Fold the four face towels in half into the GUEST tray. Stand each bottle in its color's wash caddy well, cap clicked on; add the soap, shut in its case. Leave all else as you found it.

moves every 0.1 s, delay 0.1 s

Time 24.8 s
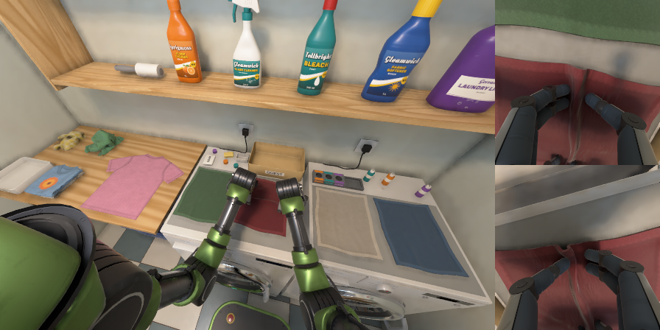C547 R541687359500600500465500406026t500478645i512521645m488521645e550656261 L501687371500600500521500598026t500523645i512479646m488479646e461659280

Ri500508502m500508502 Lt500507501i500492501m500492501
Rt500494501 Lt500506501i500493501m500493501
Rt500502500i500499500m500499500 Lt500497499i500501500m500501500
Rt500510497i500493498m500492498 Lt500488497i500509498m500508498
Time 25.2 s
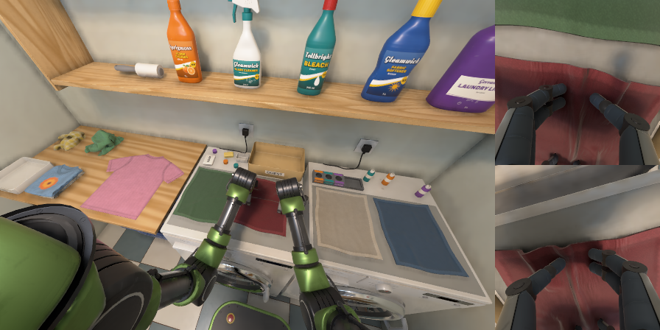C547 R541687359500600500465500406035t500473645i512525646m488525647e550656261 L501687371500600500521500598036t500528646i512475646m488474646e461659280

Rt500518494i500487496m500486496 Lt500479493i500516496m500516496
Rt500521492i500484495m500484495 Lt500473489i500522493m500522493
Rt500523490i500480493m500481493 Lt500476488i500521492m500522492
Rt500513495i500487496m500487496 Lt500488495i500513496m500513496
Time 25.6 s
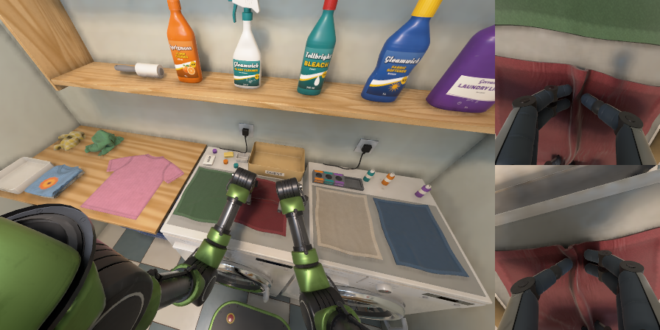C547 R541687358500600500465500406005t500490640i512513643m488513643e550656261 L501687370500600500521500598001t500507639i512489642m488489642e461659280

Rt500508498i500491498m500491498 Lt500494499i500507499m500507499
Rt500504500i500494499m500494499 Lt500498501i500504500m500504500
Rt500508498i500491498m500491498 Lt500492498i500508498m500508498
Lt500492498
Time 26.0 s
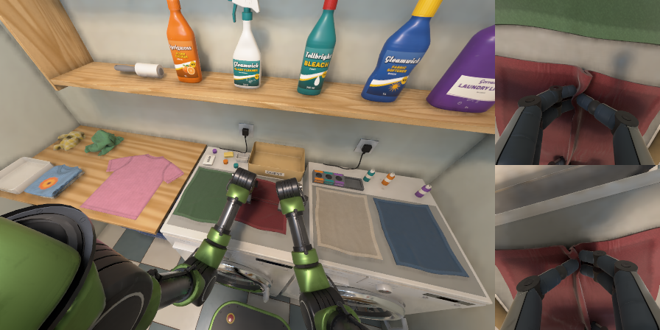C547 R541687358500600500465500406000t500493640i512510644m488509644e550656260 L501687370500600500521500598000t500507641i512490644m488490644e461659279

Rt500517491i500484493m500484493 Lt500484492i500515494m500515494
Rt500520488i500480491m500481491 Lt500479488i500520491m500519491
Rt500521487m500480490 Lt500478487i500521490m500520491
Ri500480490
Rt500521487i500480490
hold
Lm500520490
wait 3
R501499500 L500498500
R501497499 L500497500
R501494499 L500494500
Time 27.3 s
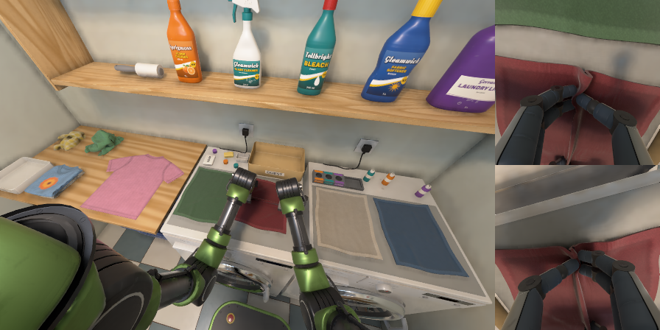C547 R541687358500600500465500406000t500494641i512509644m488508644e550656261 L501687370500600500521500598000t500507641i512491644m488492644e461659280

R501492499 L500492499
R500490499 L499490498
R500488499 L499488498
R500486499 L499486499
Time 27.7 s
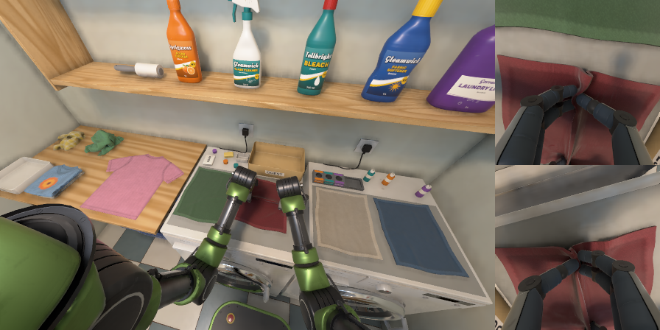C546 R541682358500600500465500406000t500494641i512509644m488508644e549653261 L500682370500600500522500598000t500507641i512491644m488492644e461656280

R500484499 L500484499
R500483499 L500483499
R500481499500499500500 L500481499
R501480499 L500480499
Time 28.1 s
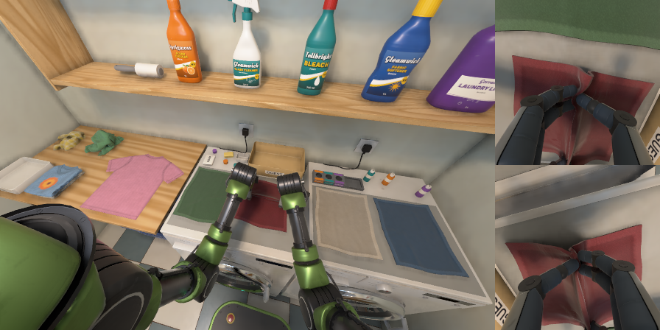C546 R540677358500600500465500406000t500494641i512509644m488508644e549652262 L500677370500600500521500598000t500507641i512491644m488492644e461656281

R501479499 L500479499
R501480498 L500480499
R500480499 L499479499
R500479499 L499479499
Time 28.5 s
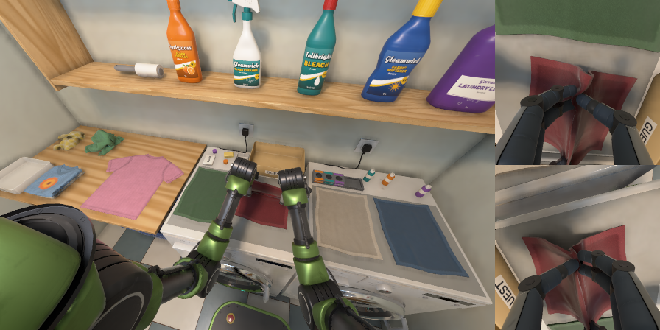C546 R541669358500600500465500406000t500494641i512509644m488508644e548651265 L500669370500600500522500598000t500507641i512491644m488492644e463654284

R500479499 L499479499
R501479499 L500479499
R501479499 L500479499
R501479499 L500479499
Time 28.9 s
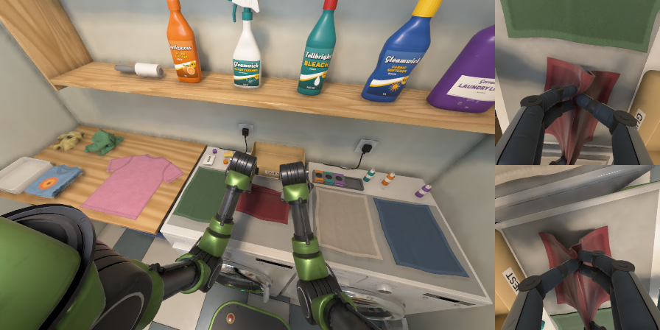C546 R541662358500600500465500406000t500494641i512509644m488508644e548650268 L500662370500600500522500598000t500507641i512491644m488492644e465653287

R500479498 L500479499
R500478499501500500500 L500478499
R500478499 L500478499501500500500
R501478500503499500500 L500477499503500500500
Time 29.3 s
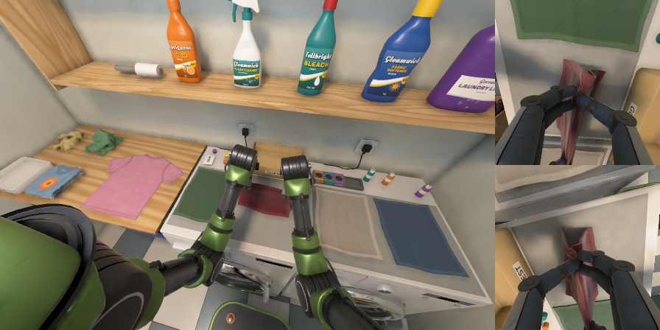C546 R540655358500600500465500406000t500494641i512509644m488508644e547648270 L500656370500600500521500598000t500507641i512491644m488492644e466652290

R502477500504499499500 L501477500504499499500
R504476501505499499500 L503476501505499499500
R505476502505499498500 L504476501505499499500
R506477504505499498500 L504477502505499499500
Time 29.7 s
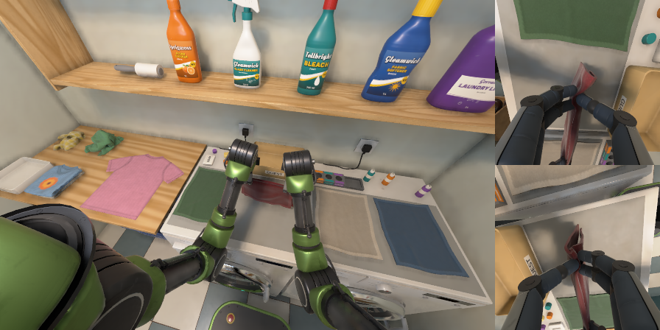C546 R541647359501600506467506406000t500493641i512509644m488508644e547647273 L501647370501600506521494598000t500507641i512491644m488492644e468650293

R506479505505499498500 L504478503505499499500
R507481506506499498500 L505480505507498498500
R507482508508498498500 L506482506508498498500
R509484512509498498500 L507484509509498498500
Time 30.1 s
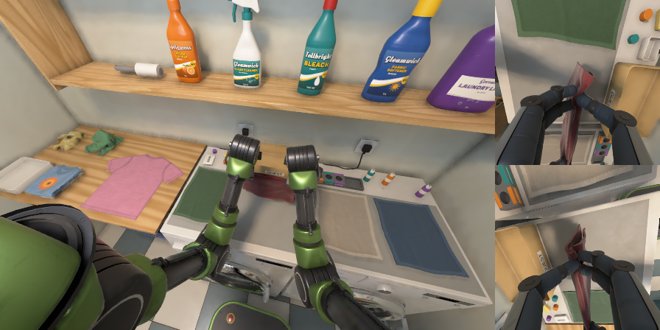C546 R543641361503599511468512406000t500493641i512509644m488507644e547646275 L502641372503599512519488597000t500507641i512491644m488492644e469649295

R510485515510498498500 L509485513509498498500
R511487518510499498500 L510487516509498497500
R511488520509499498500 L510489518509499497500t500477486
R510490520508499498500 L509491518508499498500
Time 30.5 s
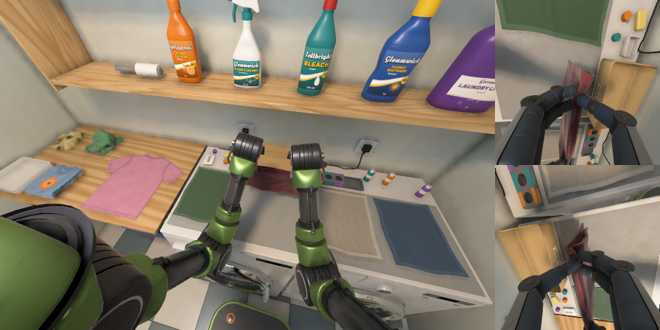C546 R547635368505597523470524408000t500493641i512508644m488507644e548645277 L506635378506597523516476596000t500507641i512491644m488492644e471648296

R509492519507498498500 L508492518508499498500
R508494517506499498500 L507493516507499499500
R508495515506499498500 L507495514506499499500
R507496512 L506496511504499499500i500521490
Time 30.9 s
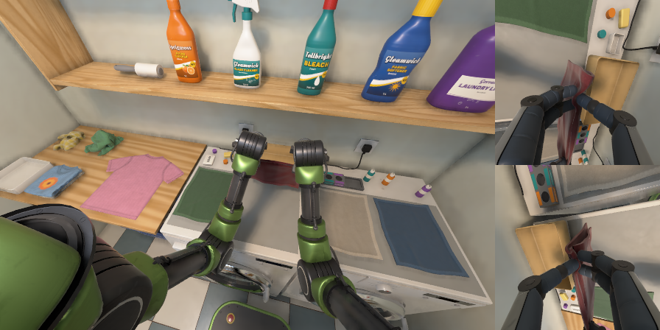C546 R550633374507595530472530409000t500493641i512508644m488507644e549644278 L508633383507595530515469594000t500507641i512491644m488492644e472647297

R505497509504499499500 L504497508503499499500
R503498505 L502498505
R502499502t500522487
R501500500
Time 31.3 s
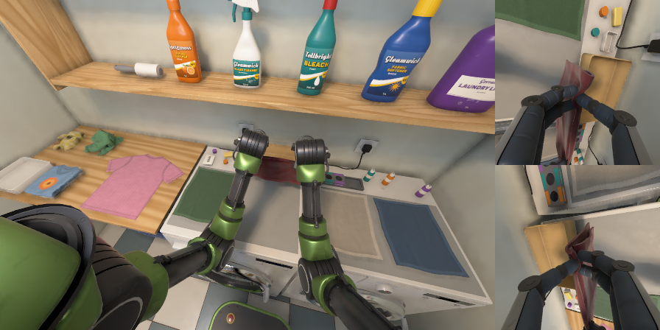C546 R551632377507594533473534410000t500493641i512508644m488507644e549643279 L510632386507594533514466593000t500507641i512492644m488492644e473646298

hold
hold
Ri500480490
hold
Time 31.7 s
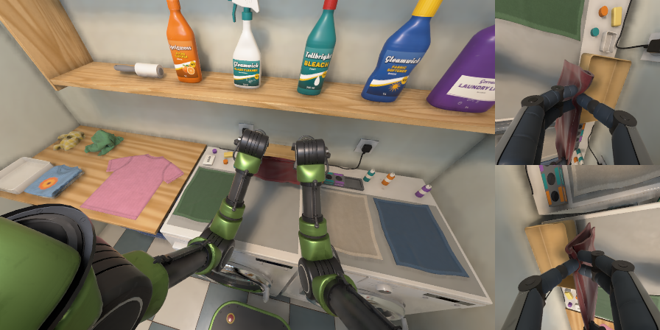C546 R551632377507594534473534410000t500493641i512508644m488507644e549643279 L510632387507594533514466593000t500507641i512492644m488492644e473646298

hold
hold
hold
R501499501 L500500502501500500500
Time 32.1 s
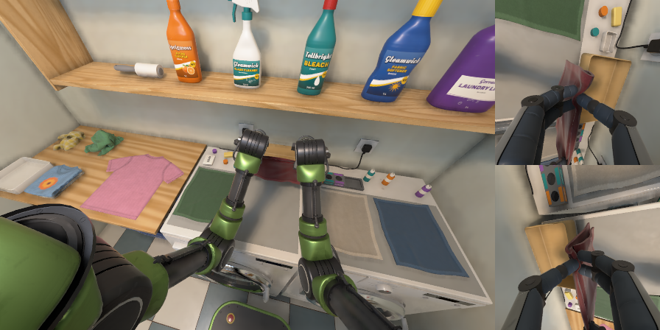C546 R551632377507594534473534410000t500493641i512508644m488507644e549643279 L510632387507594533514466593000t500507641i512492644m488492644e473646298

R502499505501500500500 L501499505502500500500
R503499510502500500500 L502498510503500499500
R504499514503500499500 L503498514503500499500
R505498519504500499500 L504498519504500499500
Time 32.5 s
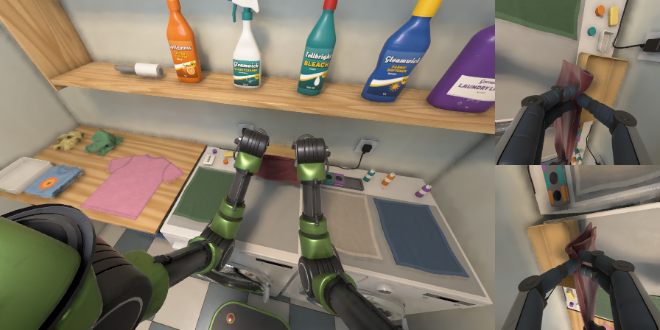C546 R552632380507593535473535410000t500493641i512508644m488507644e550643279 L511632389508593535514464592000t500507641i512492644m488492644e473646298

R506497523505500499500 L505498523505500499500
R506498526506500499500 L505498526506500499500
R506498527506500499500 L506498528506500498500
R507499528506500498500 L506499528506500498500
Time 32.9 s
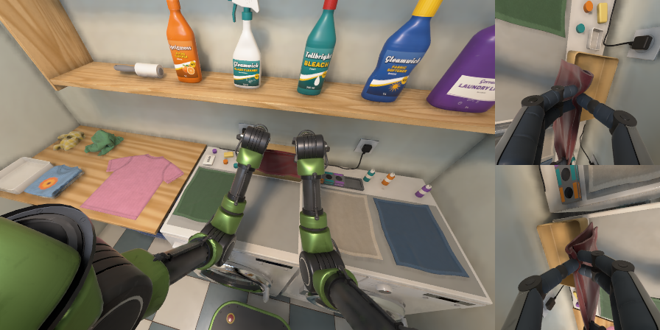C546 R554632388508591540474541412000t500493641i512508644m488507644e550641282 L512631397508591540514459590000t500507641i512492644m488492644e474644301

R507498528507500498500 L506499529506500498500
R507499528507500498500 L506500528506500499500
R507499528507500499500 L506499528506500499500
R507500528506500499500 L506499528506500498500
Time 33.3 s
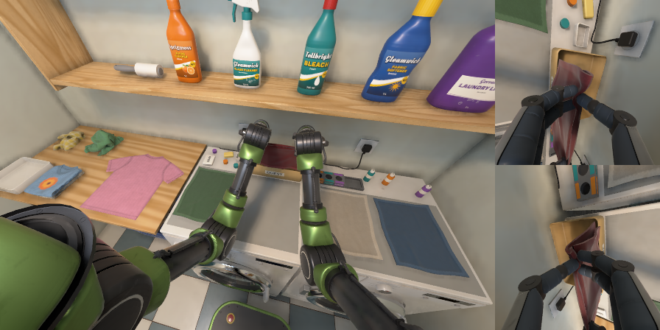C547 R556631398510588546475547415000t500493641i512508644m488507644e551639285 L515631407510588546513453587000t500507641i512492644m488492644e475642304

R507501528506500499500 L506500528506500498500
R507502529506500499500 L506502529506500498500
R507504529506500499500 L506504530506500499500
R507507530505500499500 L506507530506500499500
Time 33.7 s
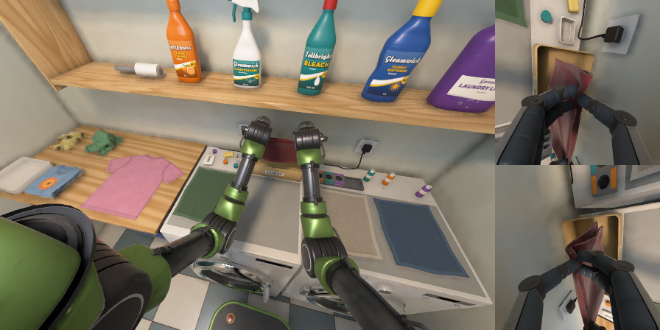C547 R559632410511584552475553419000t500493641i512508644m488507644e552635290 L517632419512585552512447584000t500507642i512492644m488492644e476639308

R507508530505500499500 L506508531506500499500
R507511529505500499500 L506510529505500499500
R507511527506500499500 L505512528505500499500
R506513525505500499500 L505512525505500498500
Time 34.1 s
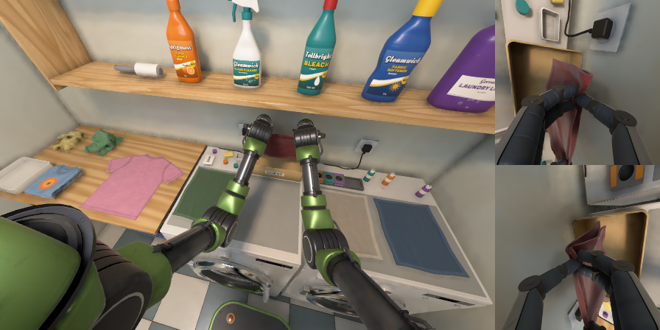C547 R561635419512582556476557422000t500493641i512508644m488507644e552631293 L520635428512582556512442581000t500507642i512492644m488492644e476636311

R505512523505500499500 L504513523505500499500
R505513520504500499500 L504513521504500499500
R505514518 L504514519
R505515517502500499500 L503515518502500499500
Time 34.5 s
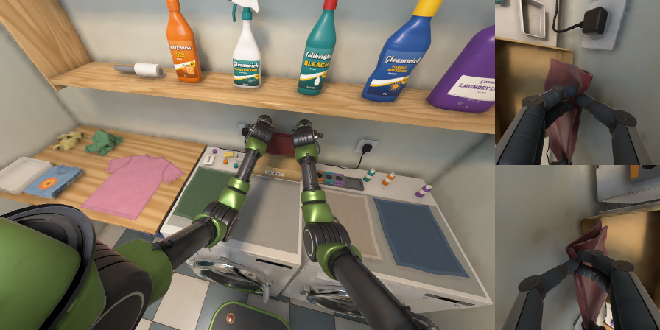C547 R562639427513579560477561425000t500493641i512508644m488507644e553628296 L521639436513579560511438578000t500508642i512492644m488492644e477634314

R504516516502500499500 L503516517502500499500
R504516515502500500500 L502517515
R503517513502500500500 L502517513502500499500
R503516510 L502515510
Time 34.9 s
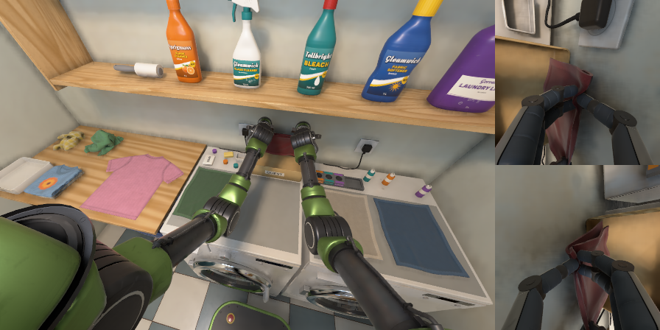C547 R564645434514578562477563426000t500493641i512508644m488507644e554623300 L523646443514578562510437577000t500508642i512492644m488492644e478630317

R503514507 L501513507
R502511504501500500500 L501511505501500500500
R501507502 L500508503
R501504500501500500500
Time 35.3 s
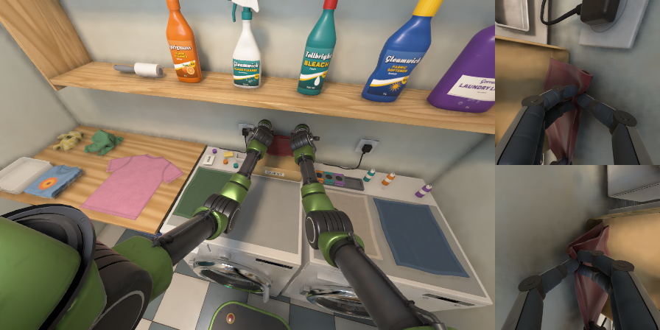C547 R565650436514577562477564426000t500493641i512508644m488507643e554621301 L523650445514577562510436576000t500508642i512492644m488492644e478629318

hold
hold
hold
hold
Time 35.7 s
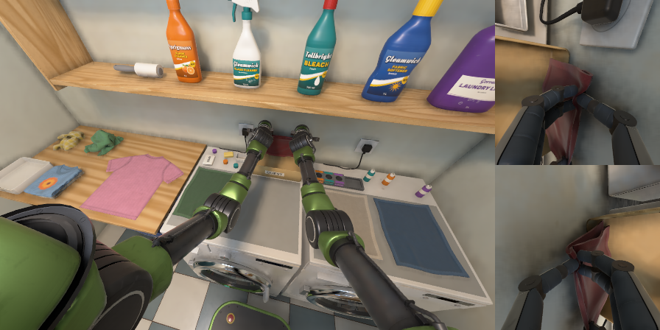C547 R565651437514577563477564427000t500493641i512508644m488507644e554621302 L523650446514577563510436576000t500508642i512492644m488492644e478629319

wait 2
R500500498 L499500498
R500501497499500500500 L499501498499500500500
R500503496498500500500 L499503497498500500500
R500504496497500501500 L499505497497499501500
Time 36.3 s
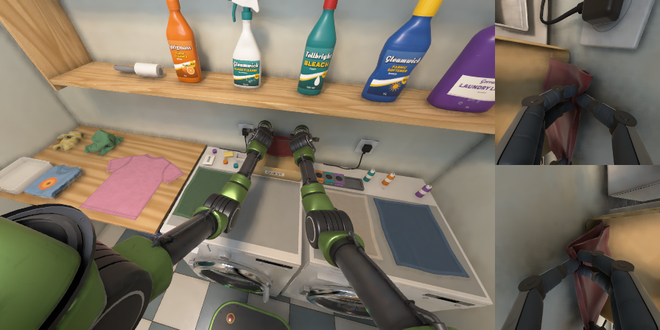C547 R565651437514577562477563426000t500493641i512508644m488507644e554621302 L523651446514577562511437577000t500508642i512492644m488492644e478629319

R500506495496500501500 L498507495496499501500
R500508494495500501500 L499508494495500501500
R499509492494500501500 L498509493495500501500
R499509491494500501500 L498509492494500501500
